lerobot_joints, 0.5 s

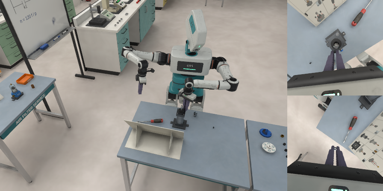R joints 142 71 -124 118 -77 100 -72, 375 -373 261, 6 -12 -99, 92 40 0, 9. L joints 94 14 -88 99 -86 92 52, 400 2 163, 0 0 -100, -54 -84 0, 9. Torso joints 364. Base. Camera 1636 -54 1348, -74 -17 -65, -20 98 -3
{"right_j1.pos": 141.6, "right_j2.pos": 71.2, "right_j3.pos": -123.6, "right_j4.pos": 117.6, "right_j5.pos": -76.9, "right_j6.pos": 99.6, "right_j7.pos": -71.6, "right_grip.pos": 7, "left_j1.pos": 93.9, "left_j2.pos": 14.3, "left_j3.pos": -88.5, "left_j4.pos": 99.3, "left_j5.pos": -85.9, "left_j6.pos": 91.9, "left_j7.pos": 52.3, "left_grip.pos": 7, "t1.pos": 364.3, "forward.pos": 0.0, "left.pos": 0.0, "turn_left.pos": 0.0}

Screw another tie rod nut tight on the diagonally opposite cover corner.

{"right_j1.pos": 141.6, "right_j2.pos": 71.2, "right_j3.pos": -123.6, "right_j4.pos": 117.6, "right_j5.pos": -76.9, "right_j6.pos": 99.6, "right_j7.pos": -71.6, "right_grip.pos": 0, "left_j1.pos": 92.5, "left_j2.pos": 14.9, "left_j3.pos": -87.0, "left_j4.pos": 98.1, "left_j5.pos": -87.1, "left_j6.pos": 93.2, "left_j7.pos": -14.9, "left_grip.pos": 15, "t1.pos": 364.3, "forward.pos": 0.0, "left.pos": 0.0, "turn_left.pos": 0.0}
